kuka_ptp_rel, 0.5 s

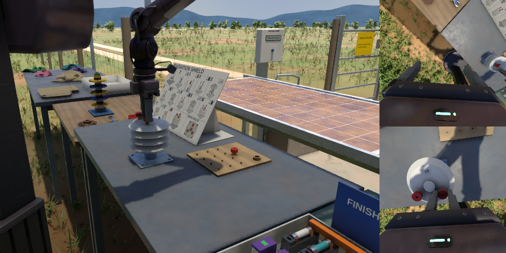R joints 99 38 -128 128 -60 -13 -145, 318 -150 164, 0 0 -100, -66 -75 0, 25. L joints -26 136 32 105 -75 38 133, 462 318 443, 0 0 -100, 0 -100 0, 110. Torso joints 915. Base. Camera -511 -593 440, 89 32 -32, 34 -94 0

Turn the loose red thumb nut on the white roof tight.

R: PTP_REL {A1 -5.85, A2 3.38, A3 6.68, A4 -0.37, A5 -5.11, A6 -2.06, A7 54.40}
R: GRIP(0.0)
L: PTP_REL {A1 0.10, A2 -0.08, A3 -0.01, A4 0.12, A5 -0.04, A6 -0.03, A7 0.03}
